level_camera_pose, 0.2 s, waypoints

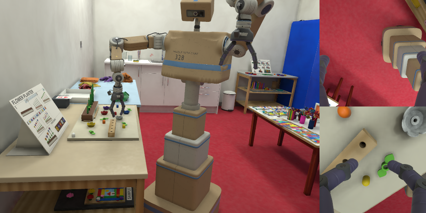R -244 476 1460, 0 100 0, 63 0 78, 43, tips 0 -30 146, 0 30 147. L 344 87 1050, 0 100 0, -85 0 53, 126, tips 0 75 146, 0 -74 147. Base. Camera 562, 1 27 96, 100 -5 0
R439619615500600500563500578043t500500500i500500500 L586522513500600500415500553126t500500500i500500500 B500500500

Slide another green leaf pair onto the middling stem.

R448624615500600500554500584044t500499500
